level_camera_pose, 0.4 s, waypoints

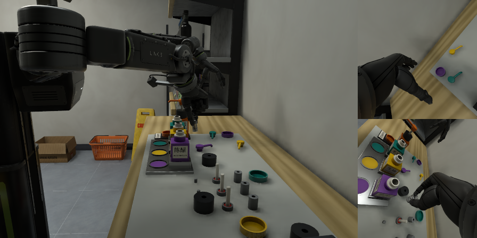R 46 181 718, 15 99 -7, 42 0 91, 6, tips 13 25 104, 13 49 106, 5 38 54, -9 35 49, -18 35 44. L 145 125 1130, 0 100 0, -98 0 19, 81, tips 13 10 103, 18 -89 104, 3 -90 105, -11 -90 102, -24 -88 86. Base. Camera 1217, 0 24 97, 100 0 0
R511545429515599493542500591006t500500500i500500500m500500500r500500500l500500500 L536531533500600500402500519081t500500500i500500500m500500500r500500500l500500500 B500500500

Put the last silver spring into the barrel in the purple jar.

R500542439520598495528499596000t501508498i501491497
